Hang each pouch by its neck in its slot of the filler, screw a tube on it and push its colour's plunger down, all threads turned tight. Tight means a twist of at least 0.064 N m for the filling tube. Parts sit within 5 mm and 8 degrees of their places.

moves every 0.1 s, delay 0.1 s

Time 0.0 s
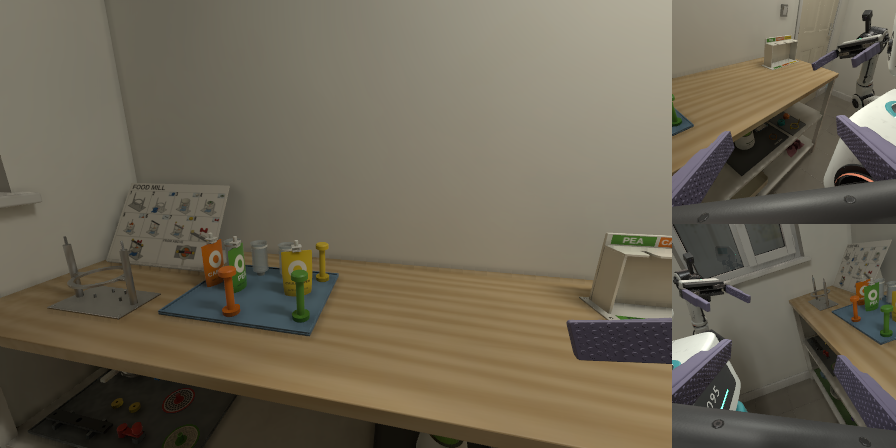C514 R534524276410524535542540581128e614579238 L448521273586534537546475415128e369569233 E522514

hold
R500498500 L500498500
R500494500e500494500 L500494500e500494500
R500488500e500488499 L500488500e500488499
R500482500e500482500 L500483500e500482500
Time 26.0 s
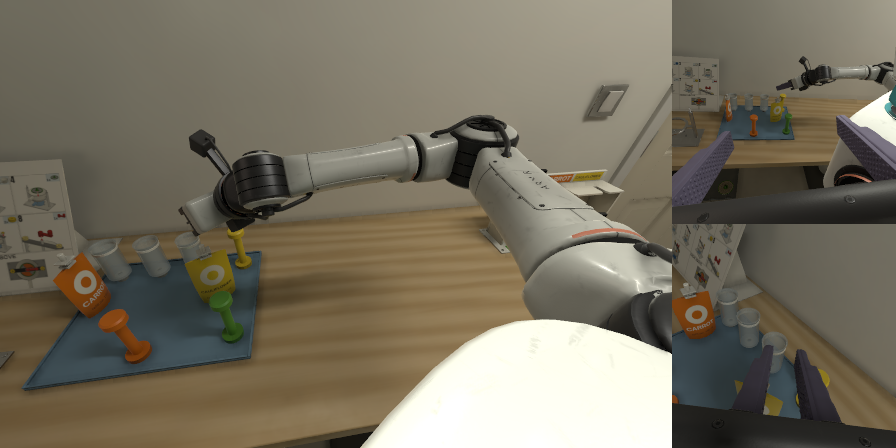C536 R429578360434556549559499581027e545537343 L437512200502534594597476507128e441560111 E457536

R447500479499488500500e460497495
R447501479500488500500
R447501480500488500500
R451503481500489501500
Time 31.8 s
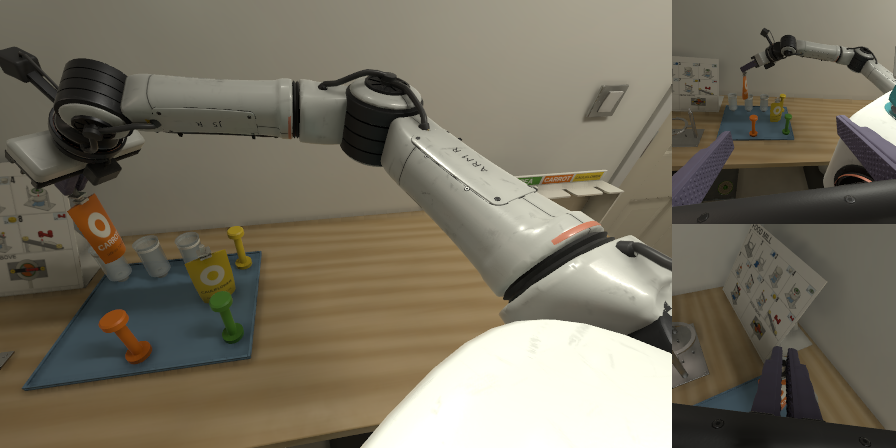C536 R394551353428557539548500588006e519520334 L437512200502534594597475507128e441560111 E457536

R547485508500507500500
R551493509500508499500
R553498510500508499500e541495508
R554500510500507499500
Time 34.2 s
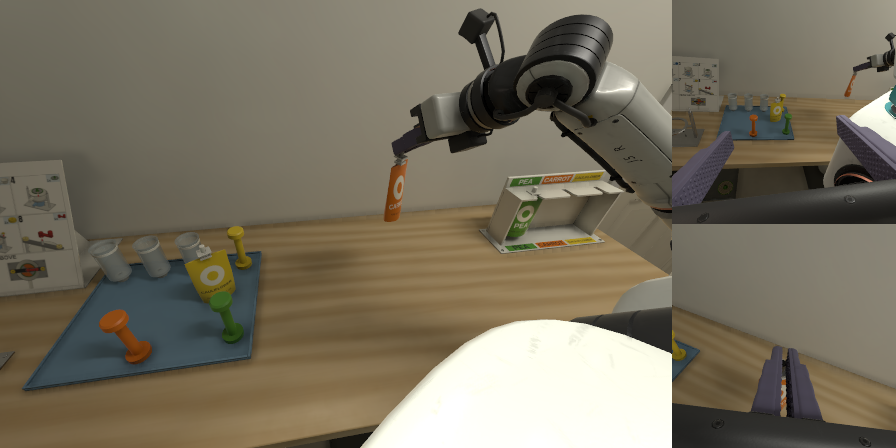C536 R537547375469557576592500538006e616554301 L437513200502534594597475507128e441560111 E457536

R553511508500508500500e510523467
R553514508500508500500e507521467
R553516508500508500500e505519467
R553517508500508500500e503518469
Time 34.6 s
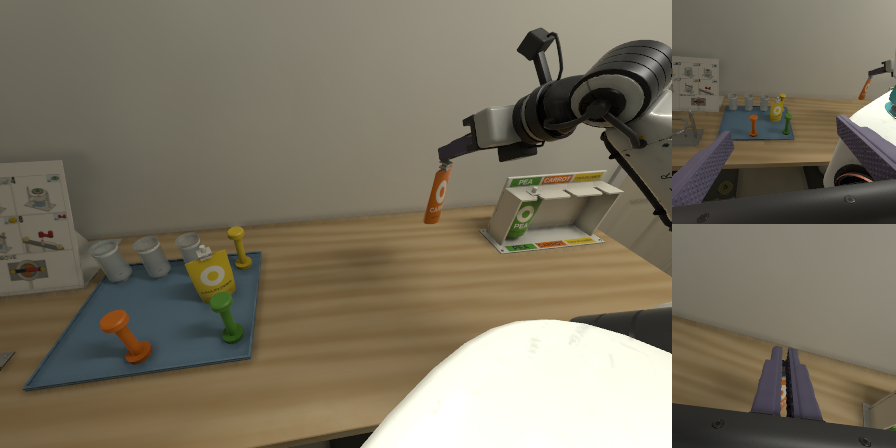C536 R561552378477557579596501527006e619564286 L437513200502534594597475507128e441560111 E457536

R553517508500508500500e501516472
R552517507500508499500e500514475
R552517507500508499500e499512478
R552517507500508500500e498510481
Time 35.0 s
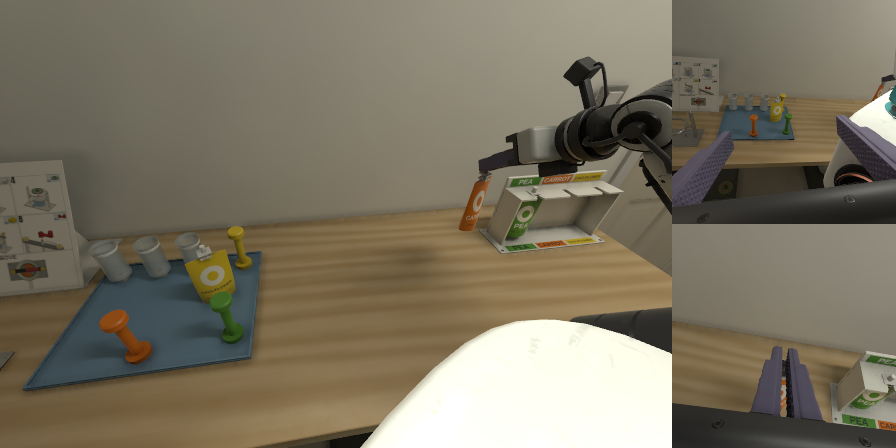C536 R584560381487557581599500516006e619571275 L437513200502534594597475507128e441560111 E457536

R553517508500508500500e498508484
R553517507500508500500e498507487
R552517507500508500500e498506490
R552516507500508500500e498504494
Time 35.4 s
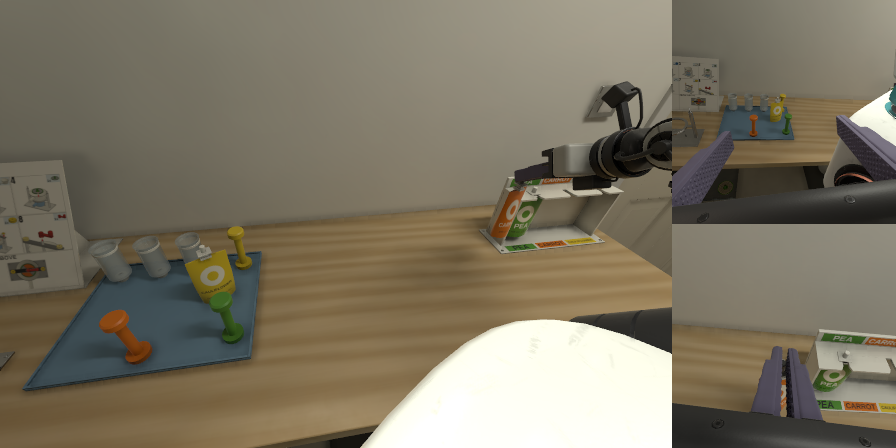C536 R607567384496557582600501504006e618574269 L437513200502534594597475507128e441560111 E457536

R553516507500508500500e499503496
R553517507500508499500e499502499
R553517507500508499500e499502501
R552516507500508500500e500500504
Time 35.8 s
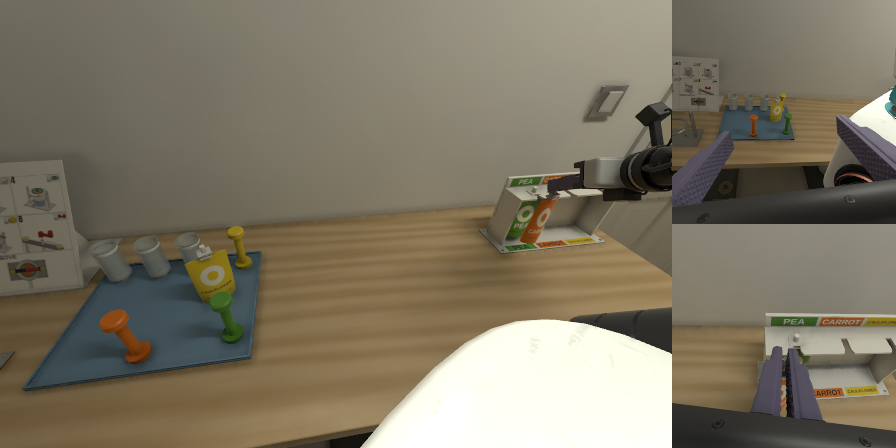C536 R631575387506557582600500493006e618575268 L437513200502534594597475507128e441560111 E457536

R550516508500508500500e500499507
R544514510501507499500e500498510
R536512512501506499500e500497513
R525509513500504500500
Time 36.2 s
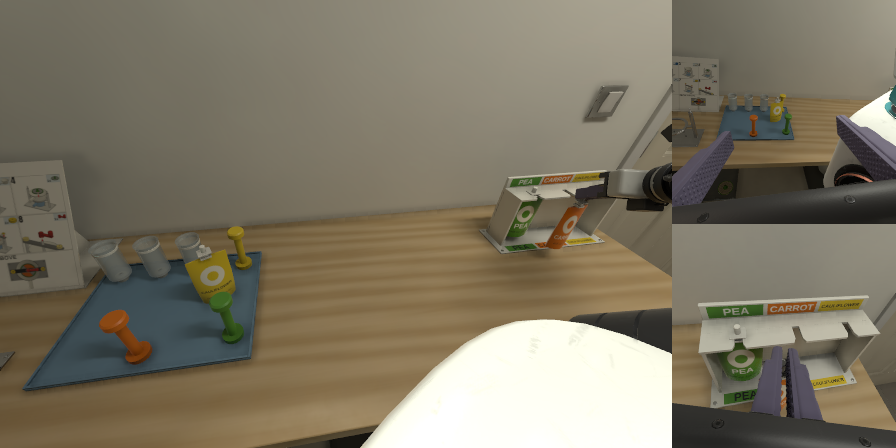C536 R652582391514557581598501482006e618574273 L437513200502534594597475507128e441560111 E457536

R516506512500503500500
R507503510
R502501507
hold
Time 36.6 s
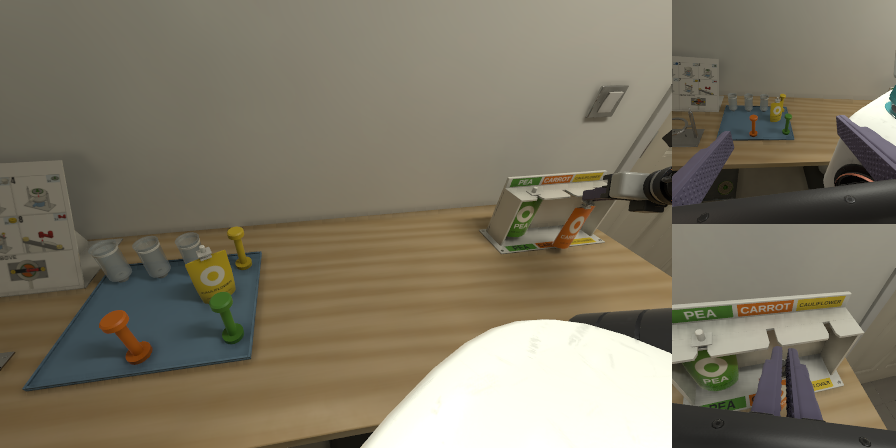C536 R658585396517557581598501479006e618572277 L437513200502534594597475507128e441560111 E457536

hold
hold
R499499503
R498499506
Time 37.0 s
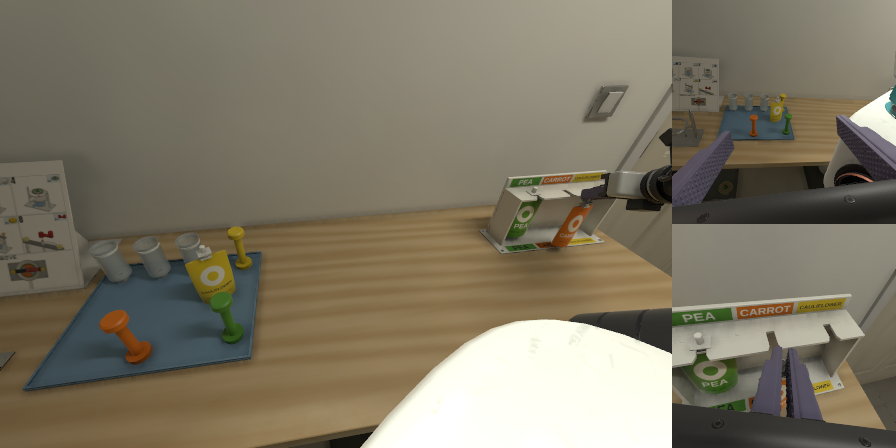C536 R658584397517557581598501479006e618572277 L437513200502534594597475507128e441560111 E457536

R498499509
R498499509500501500500
R498499509
R499500507
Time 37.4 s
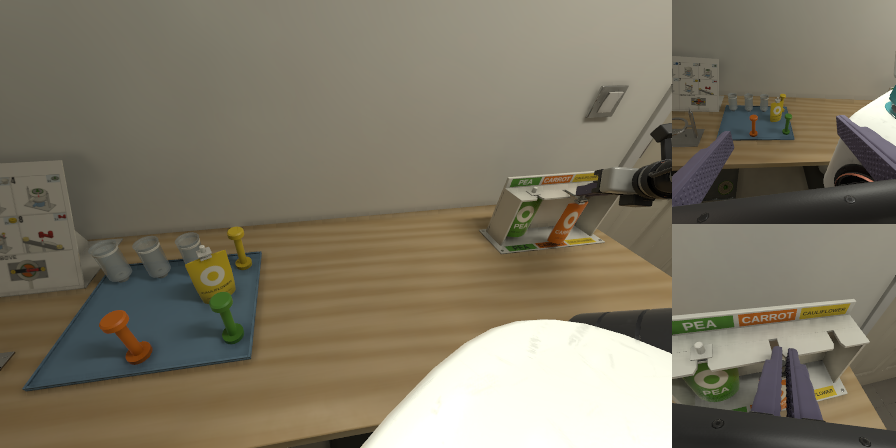C536 R657584400518557580598501478006e618571280 L437513200502534594597475507128e441560111 E457536

R500501506
R500502504
R499502503
R499502503
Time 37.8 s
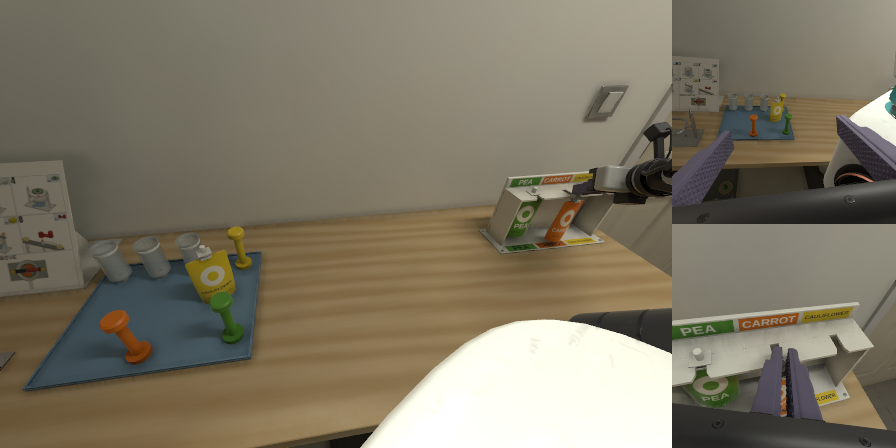C536 R657585402518557580598501478006e618570282 L437513200502534594597475507128e441560111 E457536

R499501506
R499500510e498499511
R498500514
R498500516
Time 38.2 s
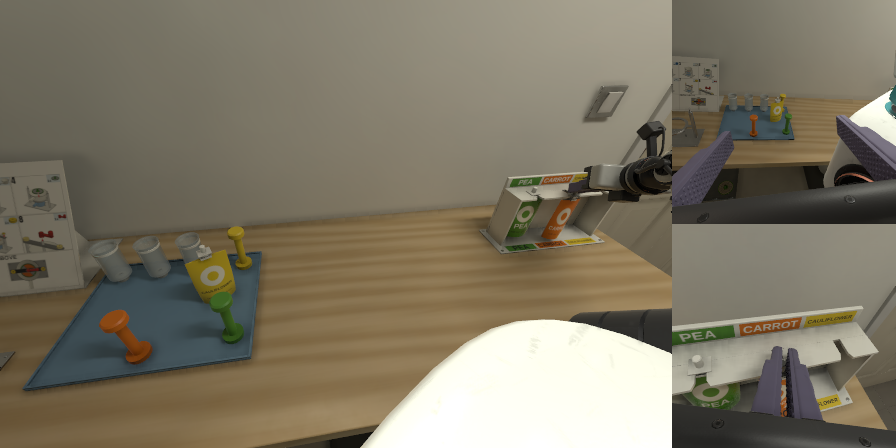C536 R656585407518557580598501478006e618569286 L437513200502534594597475507128e441560111 E457536

R498500514
R498500511
hold
hold
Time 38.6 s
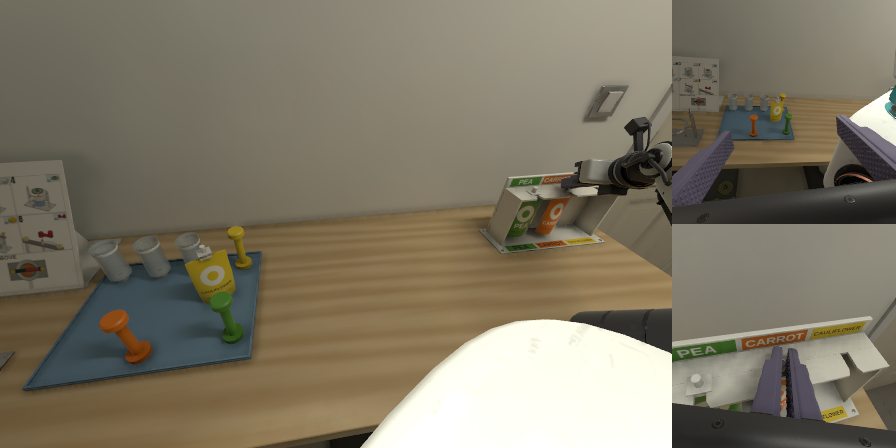C536 R655585411518557580598501478006e617567290 L437513200502534594597475507128e441560111 E457536

R500500500
hold
R500500501500500500517
hold
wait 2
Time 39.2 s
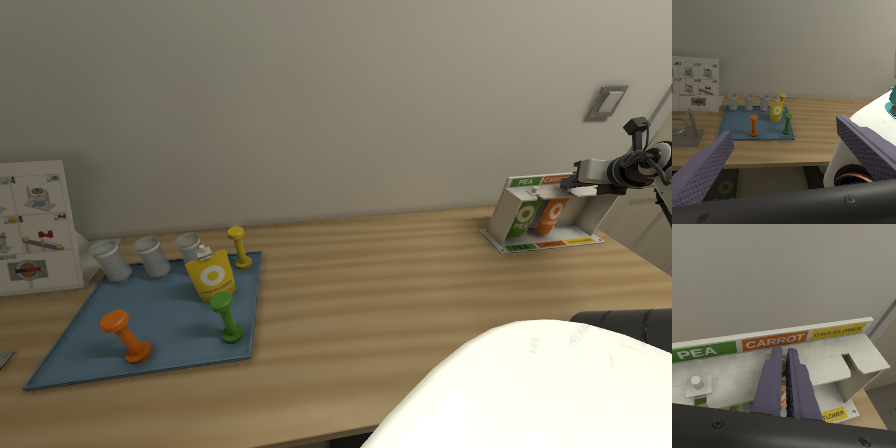C536 R655585411518557580598501478006e617567290 L437513200502534594597475507128e441560111 E457536

hold
hold
hold
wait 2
Re505491496
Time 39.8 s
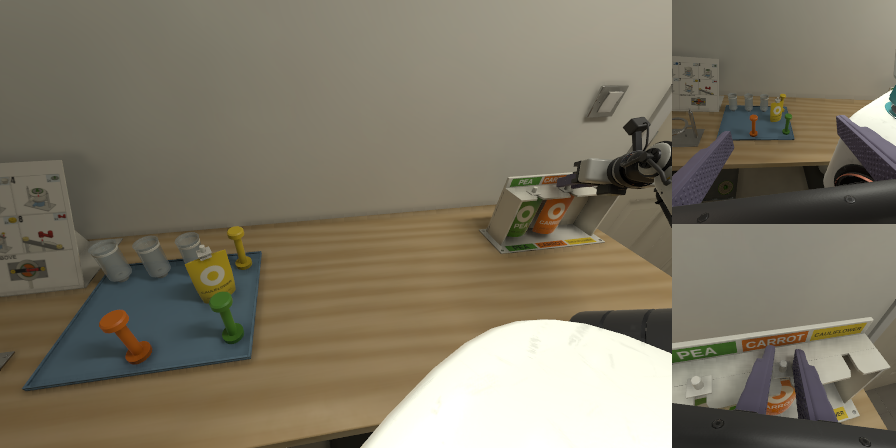C536 R655585411518557580598501478023e617567290 L437513200502534594597475507128e441560111 E457536

Re509483493
Re509481493
Re507482494
Re506482495
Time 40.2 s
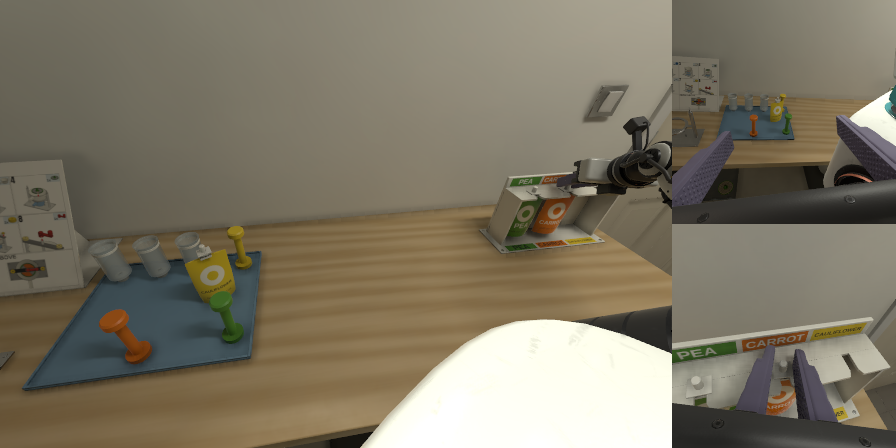C536 R655585412518557580598501478023e621559287 L437512200502534594597475507128e441560111 E457536

Re506481495
hold
Re502493499
hold
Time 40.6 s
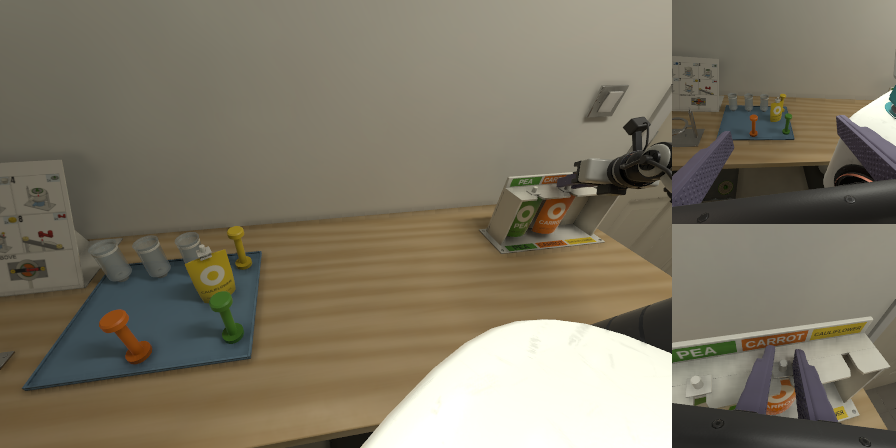C536 R655584411518557580598501478023e622554285 L437512200502534594597475507128e441560111 E457536

hold
R500497498
R499494496
R497489493
